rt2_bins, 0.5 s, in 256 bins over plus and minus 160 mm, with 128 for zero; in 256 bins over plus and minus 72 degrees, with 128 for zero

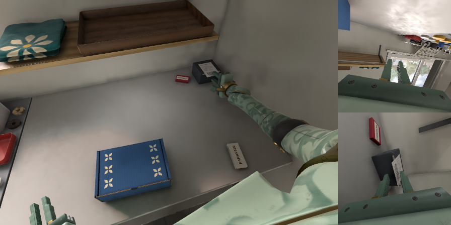R 622 -561 74, 96 -18 -24, 23 -5 97, 30. L 364 226 131, 98 17 -10, -18 98 -1, 16. Base. Camera 136 -36 622, 55 -29 -78, -47 -88 0

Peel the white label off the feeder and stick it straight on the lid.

0 136 126 128 128 128 128 186 128 128 128 128 128 128 217 128 128 128
